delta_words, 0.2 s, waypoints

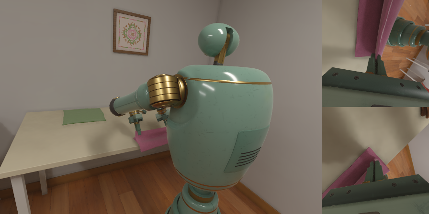R 109 507 1097, 44 90 0, 89 -44 13, 3. L -87 508 952, 32 86 -39, 49 -50 -71, 4. Base. Camera 564, 3 31 95, 99 -11 0

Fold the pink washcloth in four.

R left 5 down 14 away 7 tipaway 1 cw 2 tipright 2 close 1 L left 4 down 13 away 4 tipnear 3 tipright 1 open 1 B500500500
